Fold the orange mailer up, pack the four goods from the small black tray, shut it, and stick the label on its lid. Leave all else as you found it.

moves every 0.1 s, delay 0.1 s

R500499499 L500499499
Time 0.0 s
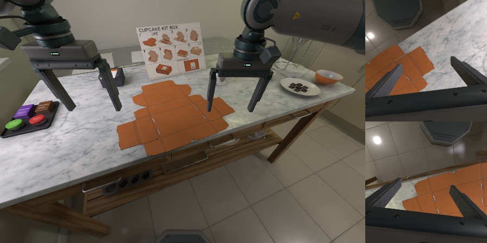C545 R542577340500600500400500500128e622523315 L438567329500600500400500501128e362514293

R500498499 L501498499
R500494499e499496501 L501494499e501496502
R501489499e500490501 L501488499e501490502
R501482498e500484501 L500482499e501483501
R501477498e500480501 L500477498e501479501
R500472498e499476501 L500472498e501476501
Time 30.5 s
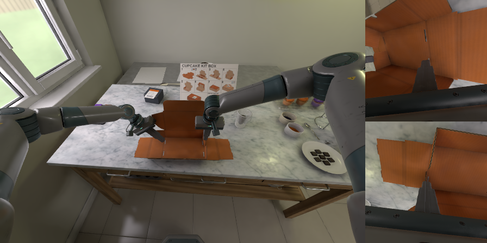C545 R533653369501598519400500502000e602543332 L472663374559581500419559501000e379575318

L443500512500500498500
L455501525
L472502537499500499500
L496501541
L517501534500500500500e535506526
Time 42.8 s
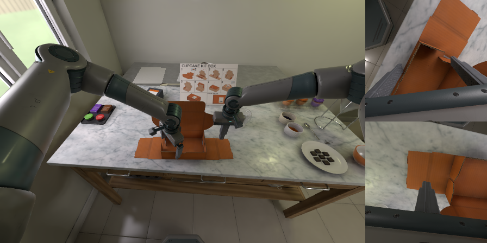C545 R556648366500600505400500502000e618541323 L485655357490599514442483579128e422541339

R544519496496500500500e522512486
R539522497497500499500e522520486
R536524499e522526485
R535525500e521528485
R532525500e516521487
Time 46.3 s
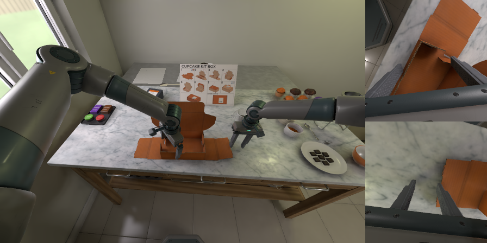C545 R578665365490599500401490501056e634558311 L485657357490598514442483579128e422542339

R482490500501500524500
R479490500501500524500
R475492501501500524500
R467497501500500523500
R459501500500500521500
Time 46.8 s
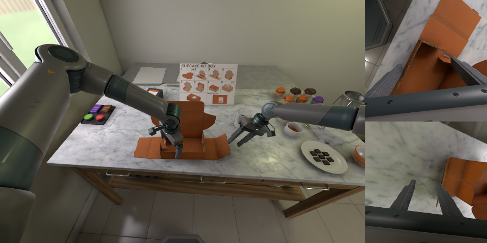C545 R571660366456590501410456501057e643562302 L485656358490598514442483580128e421542339

R451503500500500519500e492526504
R449496501501500518500e491522505
R450490501501500518500
R451486500500500517500
R451481500500500512500
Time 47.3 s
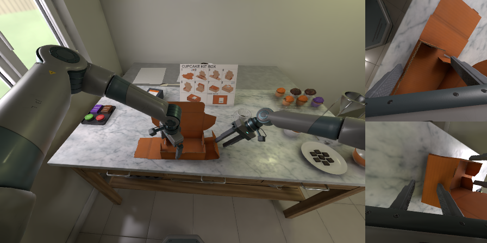C545 R552659366432574501426432500058e642574301 L485657357491599514442483580128e422542339

R451479500500500507500
R457480500500500501500e486492517
R465486499500500497500e484484521
R472495499500500489500
R476503499500500483500
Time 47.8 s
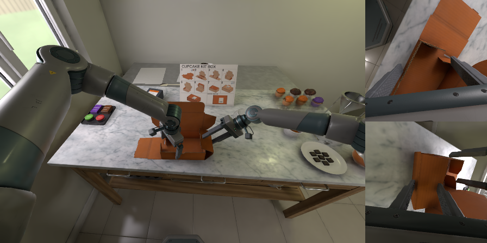C545 R534652366428570501430428501059e637574307 L485657357490599514442483580128e422542339

R482509500500500479500
R489514500499500477500 L499510496495500497500
R494516501499500477500
R497518501499500476500
R502517501500500476500e454472528
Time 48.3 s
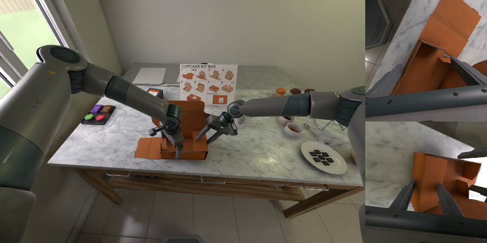C545 R527656366453588500412453501058e623559321 L486657357491598515442482580128e422542339

R507517500500500476500
R510515500500500476500e458486521
R511513501500500476500e461496518
R510510501500500478500e462497516
R509510501500500480500
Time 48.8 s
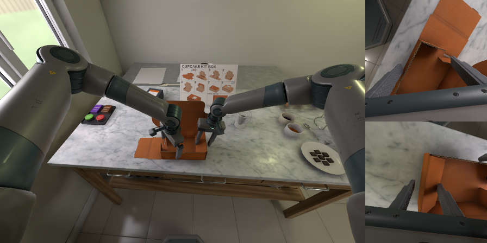C545 R530662366486599500401486501059e605550331 L486657357491598515442483580128e423542339

R505505501500500487500
hold
hold
hold
R501501500500500499460
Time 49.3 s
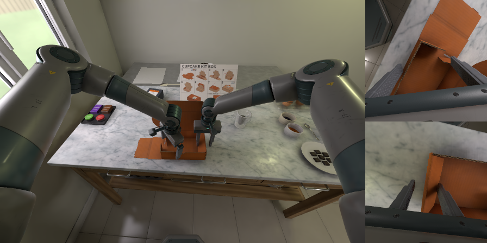C545 R532664366500600500400500501059e596549334 L486657357491598515442483580128e422542339

R501501500500500499460
R501501500500500499460
R503501499500500500472
hold
R499507499
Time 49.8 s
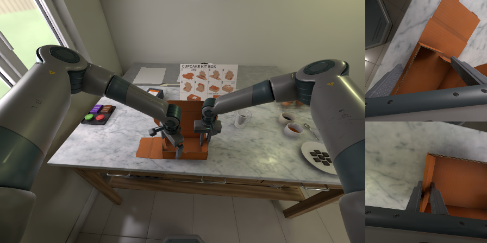C545 R532664366500600500400500502019e596549334 L486657357491598515442483579128e422542339

R498513499
R498519499
R497523499e496522503
R495522499499499500500e495522502
L498509495
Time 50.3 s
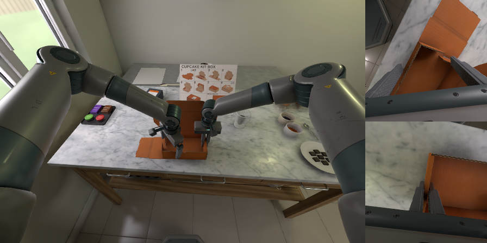C545 R533667367500600501400500502010e596552335 L485657358491598515442483579128e422543340

R495515498 L499501494
R495510498 L499492493494499498500
R494503498e500508500 L499475489
R494496498e501506500 L499463487
R497494497 L499467490
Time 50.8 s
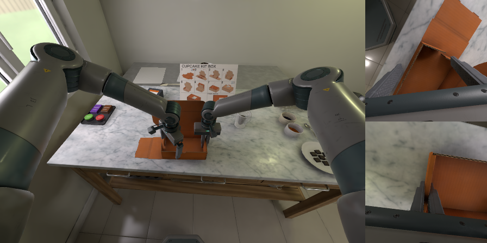C545 R532668366500600500400500501008e596553333 L486652355492599511441487580128e421540338

R499494497 L500482492
hold
hold
hold
hold
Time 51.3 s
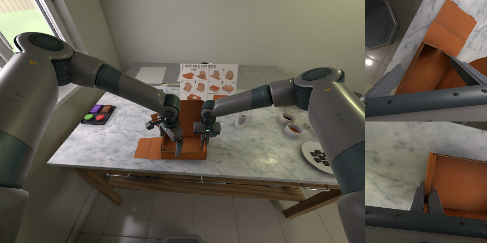C545 R532666365500600500400500501008e597554333 L486645353493599510441488580128e419535336

L499500499
R500499498
R501499497 L498499498
hold
hold
hold
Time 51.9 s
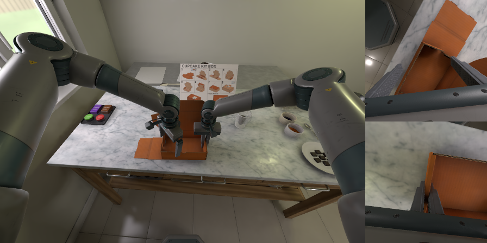C545 R532667364500600500400500501008e597554333 L486646352493599509441488580128e418535336

L509499497504501493460
L518498495508503486460
L524496493510504480460
L526495492511504479460
L526494492510503478460
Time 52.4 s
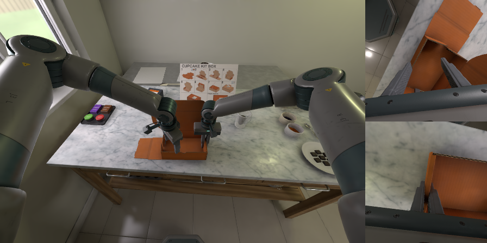C545 R532667364500600500400500501008e597554333 L490645351506598517442490581077e413536335

L528494492510504478460
L530495493510504478463e473535493
L533495494511504479500e477540494
L539495496511503479500
L546496497511503479500
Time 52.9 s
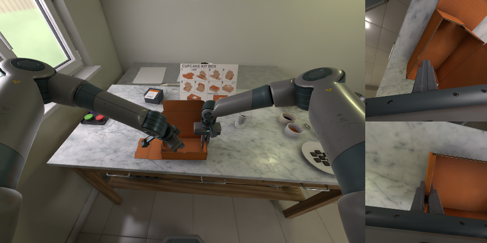C545 R532667364500600500400500501008e598554333 L503643349538588530444496583000e401549332

L556499501510503480500e507558500
L561503505509503482500e519557502
L554511507507503486500e524552501
L540519506505502490500e519547498
R500503499 L522522503503501494500e511538495
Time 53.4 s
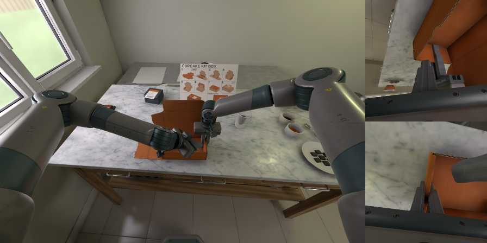C545 R532666365500600500400500501008e597554333 L527644350561569539447500585000e405572332

R499507499 L509521501e505527495
R499511499 L502519500e502520495
R499511498 L500521499e503517496
R499512498 L500522499e504514497
R499511498 L500519499e505507500
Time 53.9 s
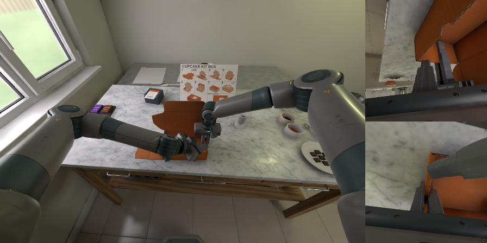C545 R533668366500600501400500501009e598555334 L532649352567563541448500585000e407584332

R499503498 L501504499e506494504
R499497498 L501491499e506481508
R499496497 L502487499
hold
R499496497
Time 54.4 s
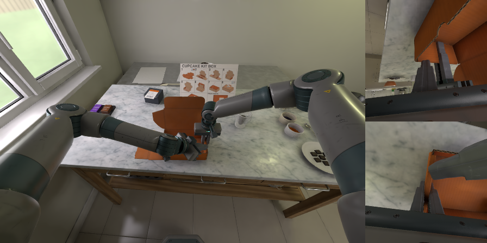C545 R532668365500600500400500500009e598555333 L532648351566564540448501585000e407581331

hold
hold
R500500499 L500504500
R500502500 L501509500
R500502499 L501513499
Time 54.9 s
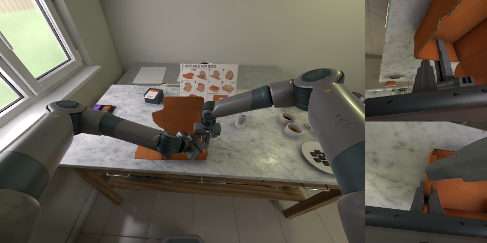C545 R532667365500600500400500501009e597554333 L532647351565564540448500585000e408580332

R500503499 L501514498
L500516498
R500502498 L500521498
R500504498 L500524498
R500506498 L500527498
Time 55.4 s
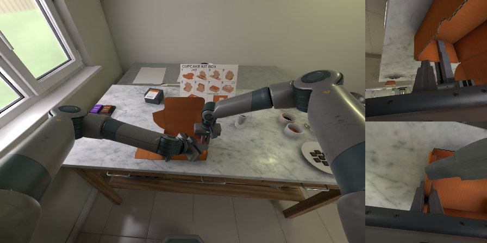C545 R533669366500600501400500501009e598556334 L533649352567562541448500585000e407584331

R500509498 L500527498
R500512498
R500513498
hold
R500512498
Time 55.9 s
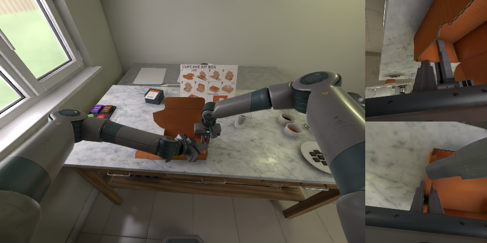C545 R533669367500600501400500501009e598557335 L533650353568560542448499585000e406587331

hold
hold
R500506498 L500515498
R500501498 L500505498e509485508
R500500498 L501496498e507480509
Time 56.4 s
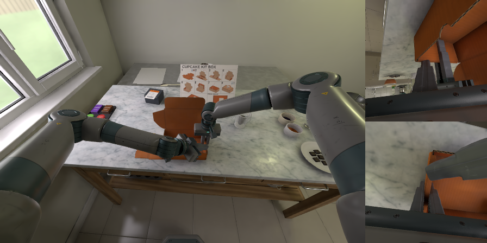C545 R533669367500600501400500501009e598557335 L533650353568561542448500585000e406587331

L498487498497499504500e507475509
L485483497495494505500
L468481496491489506500
L455484496488486508500
L450487498486484508500e479464498
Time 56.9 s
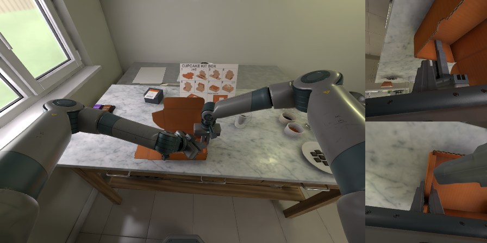C545 R532669365500600500400500501009e597556333 L528645351561568541442503582000e405577332

L445491500486484508500e473465494
L439496504487485508500e467468489
L434500507488486507500e462471484
L432503509489487506500e460476480
L432504510489487506500e460478478
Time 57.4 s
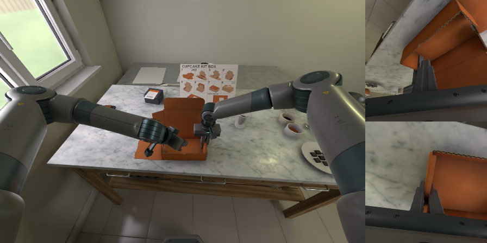C545 R532669365500600500400500501009e597556333 L503642352543582538425510565000e392563328

L432505511489488506500e463480477
L433505510490488506500e466481477
L433505510490488506500
L432504510490488507500
L433505510489488507500
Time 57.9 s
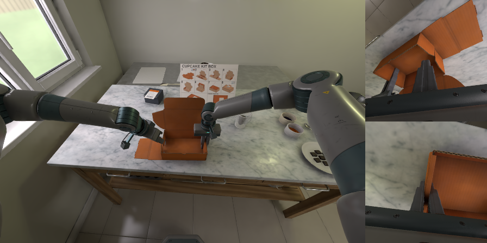C545 R532669365500600500400500501009e598556333 L473644357530590531413512548000e375554317

L436508510489487507500e480491482
L440512509489487507500e488494488
L446518508489486507500e494499494
L451523507488486507500e500503500
L457527506488485507500
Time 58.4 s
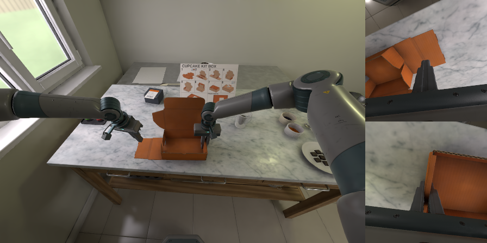C545 R532669365500600501400500501009e598555333 L445648362516597520405510528000e366550309

L461530506488486508500
L464532505488486508500
L467530505489486507500
L478521503492490505500
L489509501
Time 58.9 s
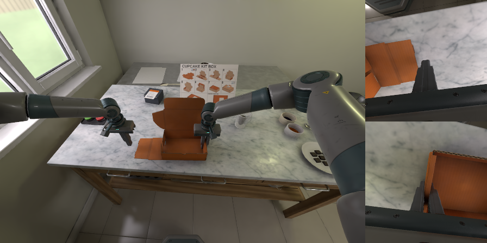C545 R532669365500600500400500501009e598556333 L427662365503600503400502505000e369555312

hold
hold
hold
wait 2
L502499499
hold
